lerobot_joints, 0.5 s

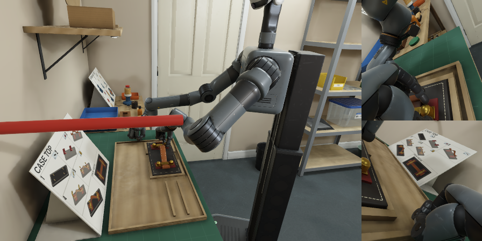R joints 39 10 -17 47 83 -56 -81, 650 -20 830, 13 40 -91, 29 86 42, 0, tips 35 64 80, 22 19 97, 6 44 75, -13 40 67. L joints 37 46 -77 112 15 -46 51, 473 3 866, 3 -2 -100, -75 66 -4, 9, tips 17 -28 123, 25 -64 125, 6 -44 75, -13 -40 66. Torso joints 753. Base. Camera 218 1036 1440, 15 -91 -38, -98 -19 5
{"right_j1.pos": 39.4, "right_j2.pos": 10.0, "right_j3.pos": -16.7, "right_j4.pos": 46.7, "right_j5.pos": 83.3, "right_j6.pos": -56.2, "right_j7.pos": -80.8, "right_grip.pos": 0, "right_thumb_x.pos": 35.3, "right_thumb_y.pos": 63.5, "right_thumb_z.pos": 80.5, "right_index_x.pos": 21.6, "right_index_y.pos": 19.0, "right_index_z.pos": 96.9, "right_middle_x.pos": 5.6, "right_middle_y.pos": 43.9, "right_middle_z.pos": 75.3, "right_ring_x.pos": -13.1, "right_ring_y.pos": 39.9, "right_ring_z.pos": 67.1, "left_j1.pos": 36.6, "left_j2.pos": 46.0, "left_j3.pos": -77.1, "left_j4.pos": 111.7, "left_j5.pos": 15.3, "left_j6.pos": -45.8, "left_j7.pos": 50.7, "left_grip.pos": 9, "left_thumb_x.pos": 16.8, "left_thumb_y.pos": -28.2, "left_thumb_z.pos": 123.3, "left_index_x.pos": 25.0, "left_index_y.pos": -64.0, "left_index_z.pos": 124.9, "left_middle_x.pos": 5.6, "left_middle_y.pos": -43.6, "left_middle_z.pos": 74.5, "left_ring_x.pos": -13.1, "left_ring_y.pos": -40.2, "left_ring_z.pos": 66.4, "t1.pos": 752.9, "forward.pos": 0.0, "left.pos": 0.0, "turn_left.pos": 0.0}

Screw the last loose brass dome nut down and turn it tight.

{"right_j1.pos": 39.5, "right_j2.pos": 9.7, "right_j3.pos": -16.6, "right_j4.pos": 45.9, "right_j5.pos": 83.5, "right_j6.pos": -56.0, "right_j7.pos": -81.4, "right_grip.pos": 1, "right_thumb_x.pos": 28.1, "right_thumb_y.pos": 43.5, "right_thumb_z.pos": 88.6, "right_index_x.pos": 26.6, "right_index_y.pos": 77.9, "right_index_z.pos": 121.7, "right_middle_x.pos": 5.6, "right_middle_y.pos": 43.9, "right_middle_z.pos": 75.2, "right_ring_x.pos": -13.0, "right_ring_y.pos": 39.7, "right_ring_z.pos": 67.7, "left_j1.pos": 35.9, "left_j2.pos": 45.6, "left_j3.pos": -76.6, "left_j4.pos": 111.4, "left_j5.pos": 14.3, "left_j6.pos": -46.6, "left_j7.pos": 51.9, "left_grip.pos": 3, "left_thumb_x.pos": 16.8, "left_thumb_y.pos": -32.2, "left_thumb_z.pos": 123.3, "left_index_x.pos": 25.0, "left_index_y.pos": -59.0, "left_index_z.pos": 124.8, "left_middle_x.pos": 5.6, "left_middle_y.pos": -43.6, "left_middle_z.pos": 74.7, "left_ring_x.pos": -13.3, "left_ring_y.pos": -40.2, "left_ring_z.pos": 66.0, "t1.pos": 752.8, "forward.pos": 0.0, "left.pos": 0.0, "turn_left.pos": 0.0}
